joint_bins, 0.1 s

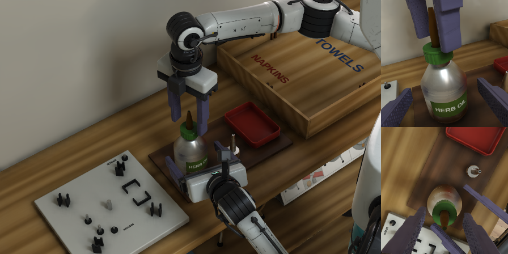R joints 92 8 -82 60 -93 99 152, 557 -39 978, 0 0 -100, -99 17 0, 64. L joints 5 -1 -20 111 24 -51 158, 540 -25 888, 71 -60 -37, -65 -76 0, 112. Torso joints 354. Base. Camera 48 831 2013, 35 -60 -72, -88 -47 -3

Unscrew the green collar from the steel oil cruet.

126 128 127 129 127 126 131 128 132 128 126 122 127 131 130 223 127 128 128 128
